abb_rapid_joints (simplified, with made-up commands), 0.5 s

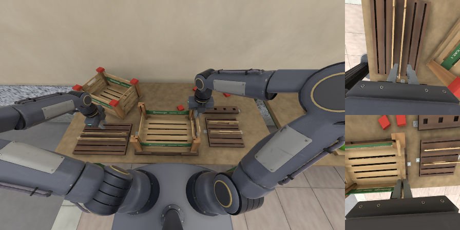R joints -9 23 13 108 -26 63 36, 395 -123 217, -5 0 -100, 1 -100 0, 5. L joints 66 27 48 108 -49 56 -82, 381 403 130, -1 0 -100, 100 -1 -1, 24. Torso joints 534. Base. Camera 43 2 745, 56 1 -83, 1 -100 0
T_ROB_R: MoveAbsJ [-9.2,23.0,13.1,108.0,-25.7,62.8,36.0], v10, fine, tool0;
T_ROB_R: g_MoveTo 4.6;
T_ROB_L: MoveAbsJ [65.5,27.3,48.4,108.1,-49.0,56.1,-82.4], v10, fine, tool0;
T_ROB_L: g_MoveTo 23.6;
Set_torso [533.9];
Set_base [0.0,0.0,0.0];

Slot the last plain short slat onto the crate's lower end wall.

T_ROB_R: MoveAbsJ [-9.5,23.7,12.8,108.8,-25.9,61.3,37.6], v20, fine, tool0;
T_ROB_R: g_MoveTo 0.0;
